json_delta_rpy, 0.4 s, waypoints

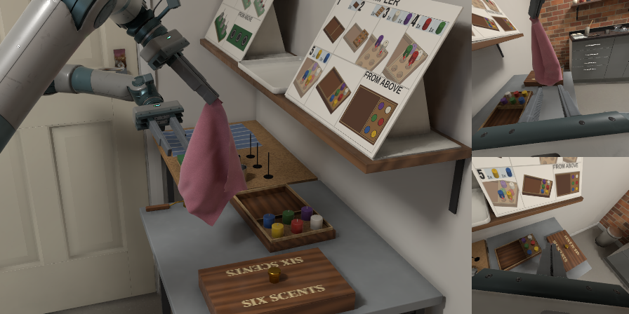R 617 13 394, 59 -40 -70, -56 -83 0, 2. L 570 181 216, 17 -92 -34, -98 -18 0, 40. Base. Camera 324 -1124 751, 27 88 -39, 95 -30 -1

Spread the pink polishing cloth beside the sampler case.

{"right": {"position": {"x": -0.3, "y": 17.1, "z": 0.2}, "rotation": {"roll": 0.2, "pitch": 0.5, "yaw": 27.9}, "grip": 0.03}, "left": {"position": {"x": 0.4, "y": 0.4, "z": -0.6}, "rotation": {"roll": 0.0, "pitch": 0.1, "yaw": 0.0}}, "base": {"forward": 0.2, "left": 0.4, "turn_left": 0.0}}
